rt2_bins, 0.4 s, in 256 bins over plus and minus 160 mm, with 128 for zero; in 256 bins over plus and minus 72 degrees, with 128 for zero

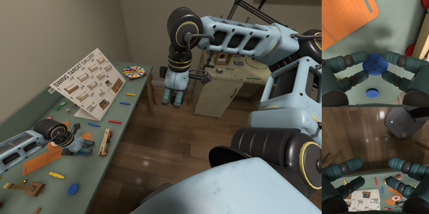R 333 -231 317, 0 0 -100, -64 77 0, 35, tips 19 -26 110, 19 26 110, -19 26 110, -19 -26 110. L 489 181 37, 0 0 -100, -47 -88 0, 20, tips 19 18 108, 19 -18 108, -19 -19 108, -19 18 108. Base. Head -32 50. Camera 118 -40 620, 54 -34 -77, -53 -85 0

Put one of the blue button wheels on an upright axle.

0 128 127 128 128 128 128 174 128 128 128 128 128 128 128 128 128 128 128 128 153 59 144 128 128 128 243 128 128 128 128 128 128 128 128 128 128 128 128 128 128 128 128 128
